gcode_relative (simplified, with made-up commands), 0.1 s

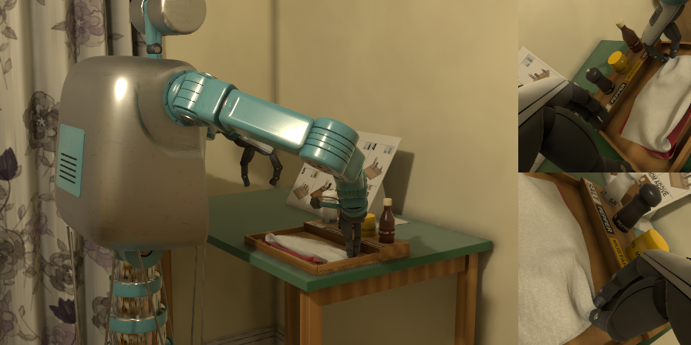R 467 -255 804, 0 0 -100, 76 66 0, 0, tips 16 41 122, 20 55 124, 4 56 123. L 351 -20 961, 0 0 -100, -94 33 0, 55, tips 15 -12 124, 21 -82 125, 4 -82 125. Base. Camera -596 -1510 1294, 53 83 -17, 84 -54 -1

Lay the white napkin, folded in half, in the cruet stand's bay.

T1 G91 G1 X0.3 Y0.5 Z1.4 A0.0 B0.0 C0.0 S31.8
T1 M100 (thumb) -1.1 -13.9 1.9
T1 M100 (index) 0.0 13.2 1.2
T1 M100 (middle) 0.0 7.3 1.2
T2 G91 G1 X0.0 Y0.0 Z0.0 A0.0 B0.0 C0.0 S54.9
